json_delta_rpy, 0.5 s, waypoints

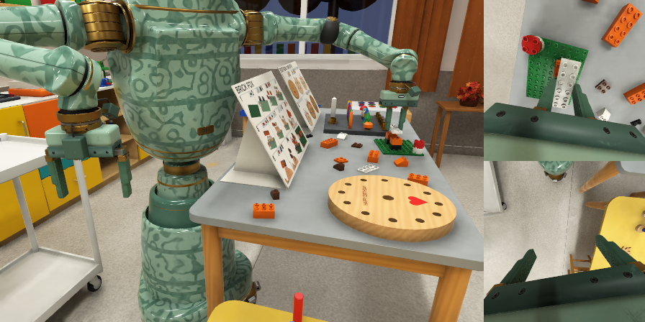R 334 -388 852, -1 0 -100, 68 74 0, 110. L 470 572 822, 0 0 -100, -78 -63 0, 31. Base. Camera 924 -548 1110, -70 63 -35, 67 74 -1

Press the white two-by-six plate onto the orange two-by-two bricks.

{"right": {"position": {"x": 0.1, "y": -0.3, "z": -0.3}}, "left": {"position": {"x": -1.5, "y": 15.8, "z": -7.3}, "rotation": {"roll": 0.1, "pitch": 0.0, "yaw": -1.1}, "grip": 0.19}, "base": {"forward": 0.1, "left": 0.1, "turn_left": 0.0}}
